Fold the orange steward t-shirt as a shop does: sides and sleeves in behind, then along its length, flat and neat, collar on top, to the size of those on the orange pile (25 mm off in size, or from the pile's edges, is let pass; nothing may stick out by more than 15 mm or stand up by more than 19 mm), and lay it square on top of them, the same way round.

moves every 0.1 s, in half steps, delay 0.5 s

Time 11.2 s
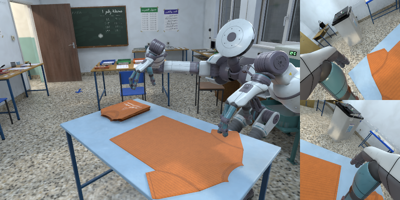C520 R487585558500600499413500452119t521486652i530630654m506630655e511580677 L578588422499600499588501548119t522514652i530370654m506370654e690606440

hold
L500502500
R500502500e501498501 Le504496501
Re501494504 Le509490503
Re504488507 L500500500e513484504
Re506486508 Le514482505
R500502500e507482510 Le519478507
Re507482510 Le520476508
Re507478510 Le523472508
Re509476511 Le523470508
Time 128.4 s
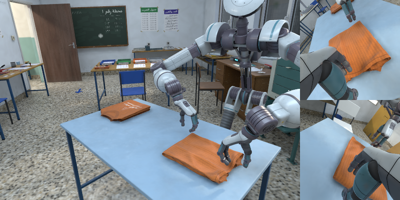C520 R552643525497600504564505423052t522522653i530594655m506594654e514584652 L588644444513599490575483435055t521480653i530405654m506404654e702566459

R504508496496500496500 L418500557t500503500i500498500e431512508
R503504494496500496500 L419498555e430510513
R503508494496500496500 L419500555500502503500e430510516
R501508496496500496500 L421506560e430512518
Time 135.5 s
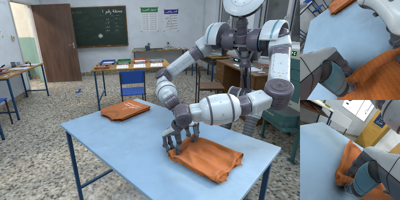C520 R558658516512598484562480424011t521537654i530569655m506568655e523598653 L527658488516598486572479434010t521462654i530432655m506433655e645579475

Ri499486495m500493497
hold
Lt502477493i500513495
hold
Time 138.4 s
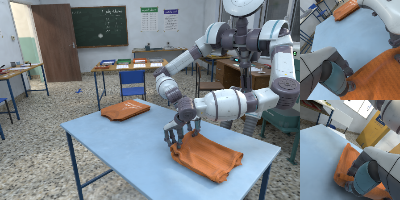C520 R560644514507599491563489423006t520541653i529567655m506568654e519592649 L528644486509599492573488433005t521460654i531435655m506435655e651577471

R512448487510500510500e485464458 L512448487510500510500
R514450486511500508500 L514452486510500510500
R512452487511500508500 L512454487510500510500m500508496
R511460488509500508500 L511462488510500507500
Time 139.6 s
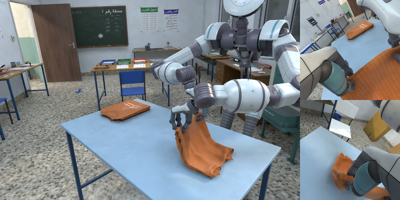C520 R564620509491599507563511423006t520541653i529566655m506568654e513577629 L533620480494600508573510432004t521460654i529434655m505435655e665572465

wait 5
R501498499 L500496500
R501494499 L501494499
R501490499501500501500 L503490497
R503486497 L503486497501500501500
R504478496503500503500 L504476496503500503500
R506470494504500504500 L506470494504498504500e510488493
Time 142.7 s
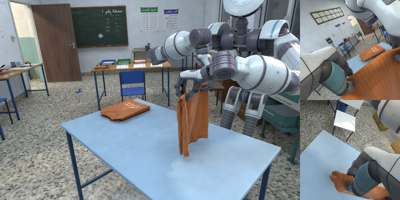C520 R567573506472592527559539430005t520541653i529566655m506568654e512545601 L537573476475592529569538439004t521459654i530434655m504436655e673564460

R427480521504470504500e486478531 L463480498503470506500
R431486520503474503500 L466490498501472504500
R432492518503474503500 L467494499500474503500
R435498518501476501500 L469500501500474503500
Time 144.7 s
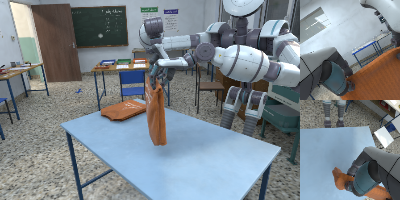C520 R498561520451587494587549501005t521541653i529566655m506568654e503531624 L502561478451587498586548514004t520459654i530434655m504436655e662558461

R427502510499476501500e500496500 L459502519497474500500
R427498507500476503500 L459496519497474500500
R432498507500476503500 L465500519500476500500
R439500505501478501500 L468502519499478499500
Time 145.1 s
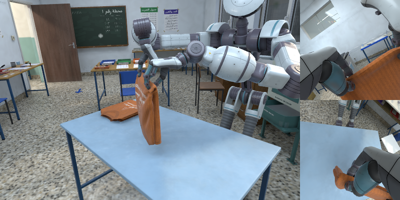C520 R483561522453587485585549517005t521542653i529566655m506568654e502526626 L495561481452587490582549530004t520459654i530434655m504436655e652561465

R446500504500482500500 L471502513497480500500
R452498501499484501500 L473498513497482500500
R462500502500488503500 L478502512500486500500
R469498503500490503500 L482498510499488501500
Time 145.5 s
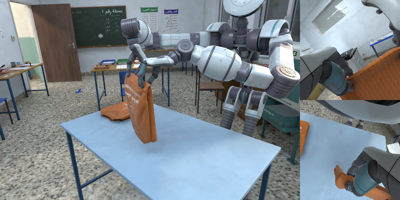C520 R471561523455587478582550529005t521542653i529566655m506568654e503525625 L488561484454587483577549541004t520459654i530434655m504436655e640563471

R477500503501492501500 L489500506497492500500
R484500502 L493500507499494499500
R489498500500498500500 L494500503
R494498500499498501500 L496498501500496500500e494492500
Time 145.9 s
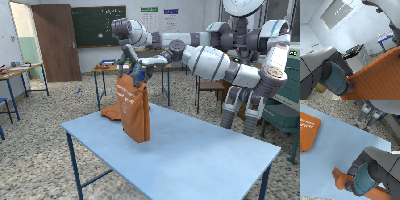C520 R461561523458587473578550538005t521542653i529566655m506568654e503524623 L482561487457587477571549550004t519459654i530435655m504436655e631564477

R497500500
hold
hold
hold
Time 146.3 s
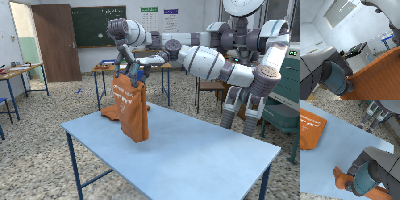C520 R457561523459587472576550542005t521542653i529566655m506568654e504523622 L480561488458587475569549553004t519459654i530435655m504436655e627563479

hold
hold
hold
hold
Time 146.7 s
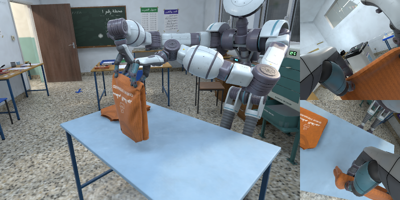C520 R457561523459586471576550542005t521542653i529566655m506568654e503524622 L480561488458587474568549554004t519459654i530435655m504436655e627562479

hold
hold
hold
hold
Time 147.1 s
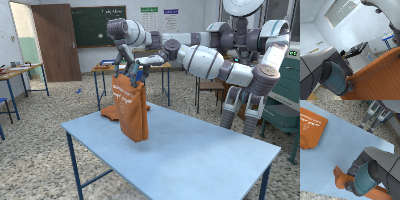C520 R457561523459586471576550542005t521542653i529566655m506568654e503524622 L480561488458587474568549554004t519459654i530435655m504436655e627562479

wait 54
B500499500
B499497500
B498495501
B498493501
B497490502
B497487502
B496484503
B495482503
B494480503
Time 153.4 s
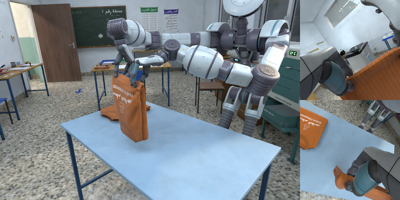C520 R456561524459586471576550542005t521542653i529566655m506568654e503524623 L480561489458587474568549554004t519459654i530435655m504436655e626562480

L501500501 B494478503
B494476504
B493474505
B492472505
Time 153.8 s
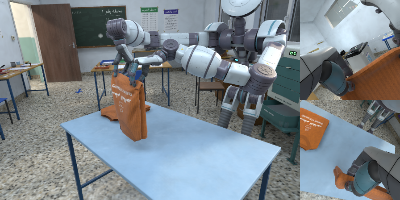C520 R454561527459586471575550543005t521542653i529566655m506568654e500524627 L478561492458587474568549554004t519459654i530435655m504436655e624562485

B492470505
B492468505
B491466505
B490464505
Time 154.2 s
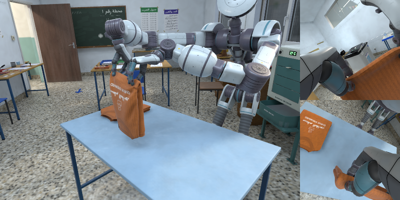C520 R451561534459586470575550543005t521542653i529566655m506568654e495523634 L475561499458587473567549555004t519459654i530435655m504436655e621562493

B490463506
B490461507
R499498501 B490460507
B489459506
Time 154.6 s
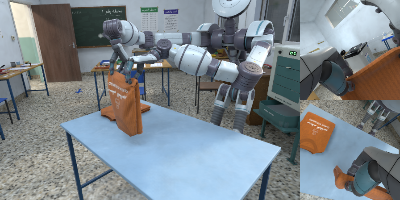C520 R445561543460586470574550544005t521542653i529566655m506568654e488523643 L470561508459587473567549556004t519459654i530435655m504436655e617562504

B489459506
B488458507
B488457507
B488456507
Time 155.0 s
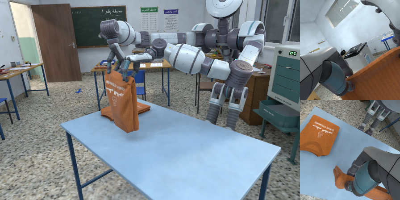C520 R439561553460586469573550546005t521542653i529566655m506568654e480524654 L464561519459587472566549557004t519459654i530435655m504436655e611562517

B489456507
B489456507
B488456507
B488456507
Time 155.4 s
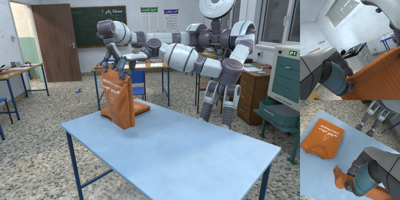C520 R432561564461586468573550547005t521542653i529566655m506568654e472523666 L458561531460587471564549559004t519459654i530435655m504436655e605562532

B488456508
B489457507
B489457507
B489458506
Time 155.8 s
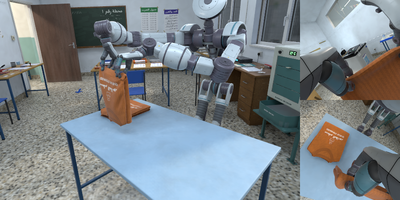C520 R425561574461586468572550548005t521542653i529566655m506568654e462523678 L451561541460587471564549560004t519459654i530435655m504436655e598562546

B489459507
B489460507
B489461507
B490462506
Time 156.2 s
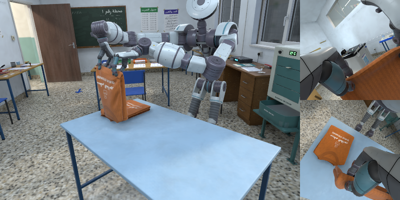C520 R417561585462586467571550550005t521542653i529566655m506568654e452523690 L445561553461587470562549561004t519459654i530435655m504436655e590562561

B490463506
B491465505
B491467505
B492468505
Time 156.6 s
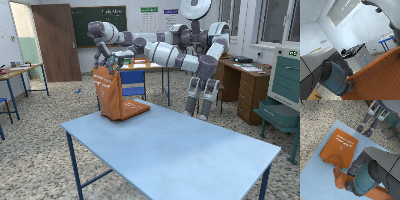C520 R410561595463586466570550551005t521542653i529566655m506568654e443523700 L438561563462587469561549562004t519459654i530435655m504436655e584562574

B492470505
B492472505
B493474504
Lt504477493 B494476504
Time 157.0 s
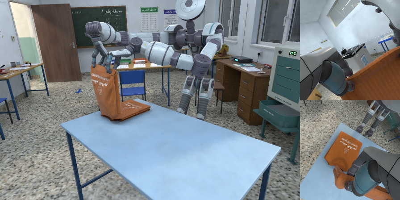C520 R403561605463586466569550552005t521542653i529566655m506568654e434524710 L431561573462587468560549563004t519459654i530435655m504436655e577562586

B494479503
B495481503
Lm502509496 B495483503
B496485503
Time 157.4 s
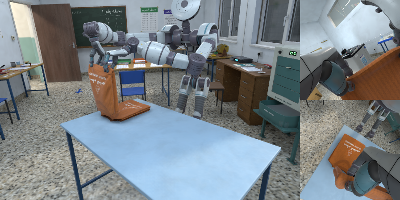C520 R397561612464586465568550553005t521542653i529566655m506568654e427524717 L426561581463587468559549564004t519459654i530435655m504436655e572562595

B497488502
B498491501
B498493501
R501500499
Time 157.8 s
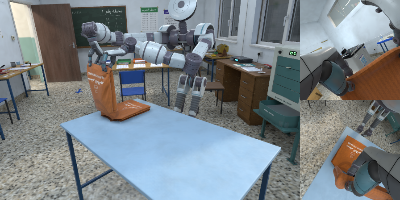C520 R393561617464586465568550554005t521542653i529566655m506568654e423523722 L422561586463587468559549564004t519459654i530435655m505435656e568562601

hold
hold
hold
hold
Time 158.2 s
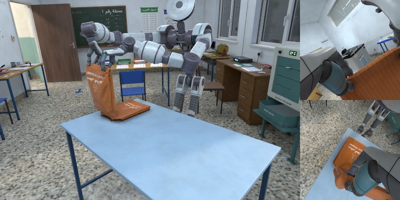C520 R390561620464586465567550554005t521542653i529566655m506568654e420523725 L420561589463587467558549565004t519459654i530435655m506435656e566562605

hold
hold
hold
hold
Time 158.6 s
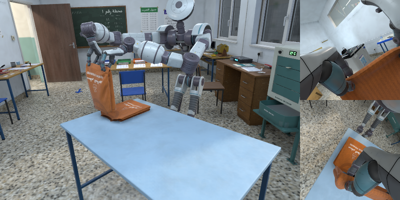C520 R391561620464586465567550554005t521542653i529566655m506568654e420523725 L420561589463587467558549565004t519459654i530435655m506435656e566562605

hold
R500500500
hold
hold
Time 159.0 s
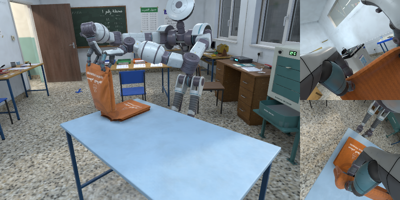C520 R391561620464586465567550554005t521542653i529566655m506568654e420524725 L420561589463587467558549565004t519459654i530435655m506435656e566562605

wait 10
R500502500 L500502500
R500504500 L499504499500502500500
R500510500 L499512499
R499516499 L500518497
R497526497 L500526497
R496534499 L500532497500498500500
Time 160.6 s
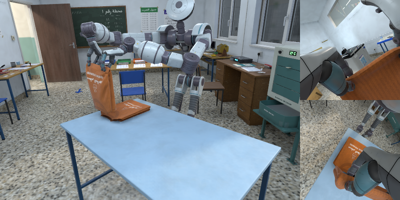C520 R391561620464586465567550554005t521542653i529566655m506568654e420524725 L420561589463587467558549565004t519459654i530435655m506435656e566562605

R499538501500498500500 L500538500
R501540504 L503542506
R507540507 L509542508e513520501
R513542512 L514540514499498501500e517520500
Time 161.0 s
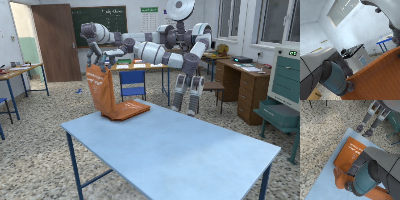C520 R391564620464586465567550554005t521542653i529566655m506568654e420525725 L420564589463587468559549564004t519459654i530435655m506435656e567564605

R517536517 L520536517
R519530521 L522532521
R522526524499498501500 L525526524
R525524526e488510541 L527524526499500501500
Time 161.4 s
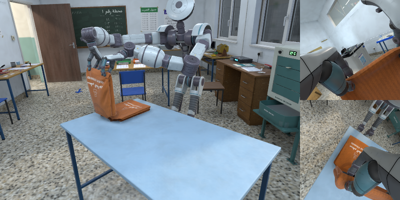C520 R391572620464586464567550555005t521542653i529566655m506568654e419530726 L420572589463587468558549565004t519459654i530435655m506435656e568569606

R529524531496498501500 L529524531
R530522532 L530524529496498501500
R529522531499500501500 L530526529
R526524528499500501500 L527526529497500503500e524522501
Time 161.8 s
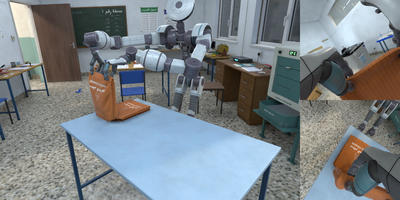C520 R394579623464586464567550555005t521542653i529566655m506568654e417534732 L423578592462587467557550565004t519459654i530435655m506435656e572574607

R526526525 L526524525e524518501
R526528525497500500500 L526528525499500501500e523520502
R526526525 L526528525497498500500e520522505
R523528528499500501500 L525530526e520522505
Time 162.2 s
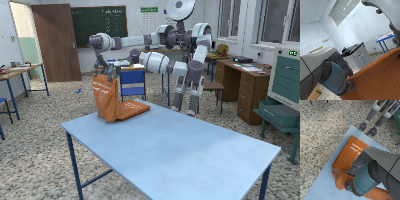C520 R400584629463585462565553554005t521542653i529566655m506568654e415536740 L430584599462585465556552564004t519459654i530435655m506435656e577579607

R522528524499498501500 L522528524499500501500e519522507
R517524519 L519524518499500501500e517518505
R514520514499500501500 L517522514e514514505
R512516511 L512516511e510510504
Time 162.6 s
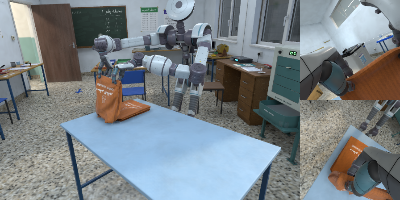C520 R405588633462584461565555553005t521542653i529566655m506568654e414539747 L434588603460584464555554564004t519459654i530435655m506435656e582583608

R506508508 L507508507499500501500e506506503
R503506506 L504506504
R501502501
hold
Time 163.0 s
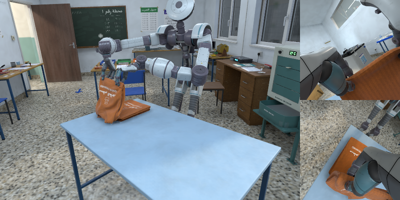C520 R409594638461583460564556553005t521542653i529566655m506568654e413542752 L439594608459584463555555563004t519459654i530435655m506435656e585587609

L500500500
hold
hold
hold
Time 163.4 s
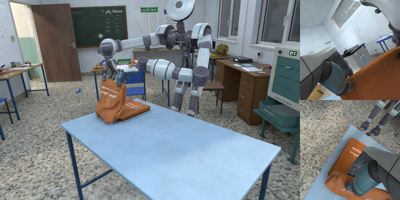C520 R410596639460583460564556553005t521542653i529566655m506568654e413542753 L440596609459583462554556563004t519459654i530435655m506435656e586588609

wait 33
R499496499 L499496499
R496492496 L496492496
R491482492 L490484490501500499500
R486474486501500499500 L486476483
R478464479 L478464476
R471460472 L474458472
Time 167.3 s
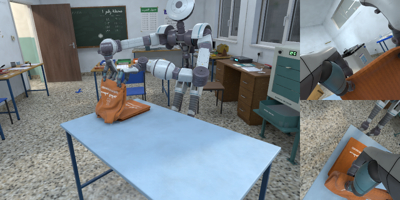C520 R410596639461583460564556553005t521542653i529566655m506568654e413542753 L440596609459583462555555563004t519459654i530435655m506435656e586588609

R468458470 L470456468501500499500e471466489
R467458468500500500500 L468456467e471462489
R468458467 L467456465e472464492
R465458467 L467458465e474470495
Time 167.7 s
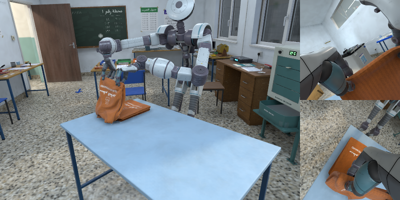C520 R407590636461583460564555553005t521542653i529566655m506568654e413540750 L436590606460584463555555563004t519459654i530435655m506435656e583585609

R467458465 L465458464e473470496
R464460465499502501500 L464458463e473470496
R464458463 L462458461499502501500e472470498
R461466463 L462466461497502503500e473474499
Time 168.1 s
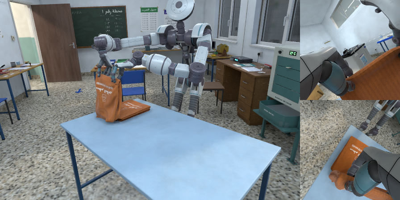C520 R400581629462584460564555554005t521542653i529566655m506568654e415537742 L430581599461584463556554564004t519459654i530435655m506435656e578578607

R462474461497500503500 L462476461e473478502
R460484461 L461486460499500504500e473482505
R458496463497502506500 L461496457497500506500
R460502461497500506500 L460504458496500504500
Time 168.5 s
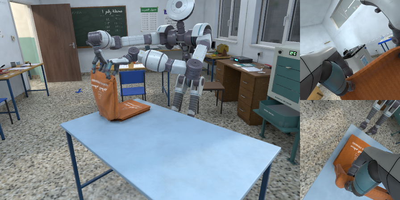C520 R394574623462584461565555553005t521542653i529566655m506568654e417532734 L423574593460584464556554563004t519459654i530435655m506435656e572572606

R465506464497500506500 L465508464496500504500
R471508472496500504500 L473506471
R481506482 L483506481497500503500
R489504492 L491504489
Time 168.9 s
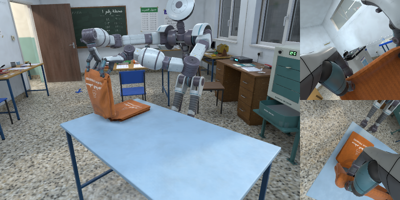C520 R385571614460582460564556552005t521542653i529566655m506568654e420529724 L414571584458583463555556562004t519459654i530435655m506435656e566568607

R497502497 L499504496
R501506501e497496509 L501506499
R504512504 L504512501
R504516507499500501500 L506518506e508508500
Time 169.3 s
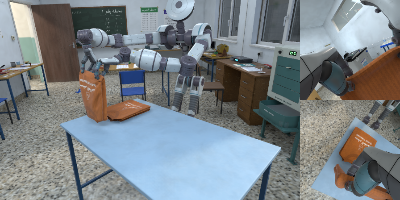C520 R380572609459581458563558551005t521542653i529566655m506568654e424528717 L409572579457582462554557561004t519459654i530435655m506435656e562568609

R509526511 L510526510e513512498
R513532512 L513530512e516518498
R517534517 L519534518e518524501
R520530519 L522532521e521524501
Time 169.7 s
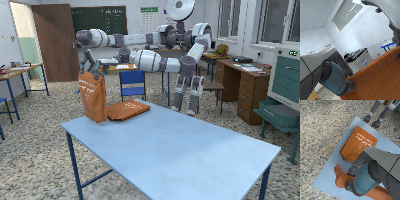C520 R380574609458581458563559551005t521542653i529566655m506568654e424528717 L409574579457581461554558561004t519459654i530435655m506435656e562569610

R523520525 L525520524e523518500
R527514529501500499500 L529516528e523518497
R532508533 L532510530e524516495
R533506535 L533506532501498499500
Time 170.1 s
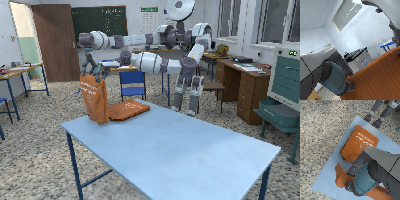C520 R382580611458580458562559551005t521542653i529566655m506568654e421532722 L412580581457581461554558561004t519459654i530435655m506435656e565572609

R535506536503498497500 L535506536
R535506536 L536506535
R535508536 L536508535501500499500
R533508535 L535508533e524510495
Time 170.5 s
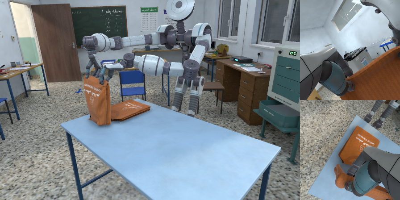C520 R387583616458580458562559551005t521542653i529566655m506568654e419534729 L417583586457581461554558561004t519459654i530435655m506435656e570576609

R532512533 L533514535e523510497
R532514533 L533516532e521512498
R532516533 L532518533500498497500
R532518533 L532518530
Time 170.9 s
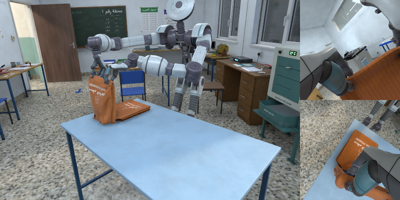C520 R394584623459581459562558552005t521542653i529566655m506568654e416536737 L424584593457582461554557562004t519459654i530435655m506435656e575580609

R532518530 L529520531
R529522531 L530522529500500500500
R529522528 L529524531e523516502
R526524528 L527526526
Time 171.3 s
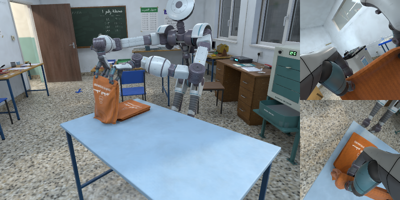C520 R401588630459581459563558552005t521542653i529566655m506568654e414538744 L431588600458582461554557562004t519459654i530435655m506435656e579583608

R525524526 L525524524
R520524522e496504524 L522524521
R514518517 L516520515
R512512511 L510514513
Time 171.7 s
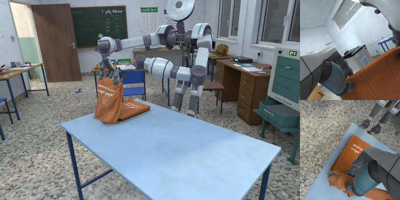C520 R407592636459581459563558552005t521542653i529566655m506568654e413541750 L437592606458582461554557562004t519459654i530435655m506435656e584587609

R507508507 L507508507
R504506504 L504506504
hold
hold
